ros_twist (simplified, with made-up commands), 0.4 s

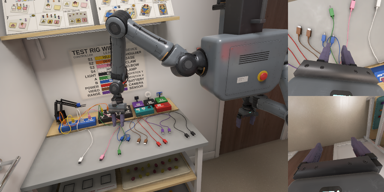R 174 -260 691, 0 0 -100, 0 100 0, 94. L 165 593 891, -30 13 -94, 38 93 0, 37. Base. Camera -687 553 1431, 90 -13 -41, -19 -98 -10

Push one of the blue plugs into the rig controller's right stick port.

right_twist: {linear: {x: 0.000, y: 0.000, z: 0.000}, angular: {x: 0.00, y: 0.00, z: 0.00}}
right_gripper: {position: 0.094}
left_twist: {linear: {x: -0.049, y: -0.033, z: -0.053}, angular: {x: 0.19, y: 0.45, z: -0.12}}
left_gripper: {position: 0.039}
cmd_vel: {linear: {x: 0.000, y: 0.000}, angular: {z: 0.000}}
